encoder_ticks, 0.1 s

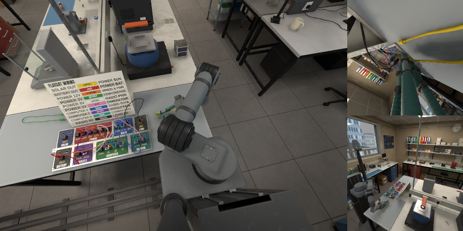R joints -50 88 82 94 30 76 -108, 435 176 905, 1 89 -46, -1 -46 -89, 16. Torso joints 890. Base. Camera 4 158 1704, 46 -8 -89, -17 -98 0
1477,3045,2984,3117,2394,2918,822,16,890,0,0,2048

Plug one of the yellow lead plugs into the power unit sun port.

1451,3073,2880,3199,2389,2930,837,10,890,0,0,2048
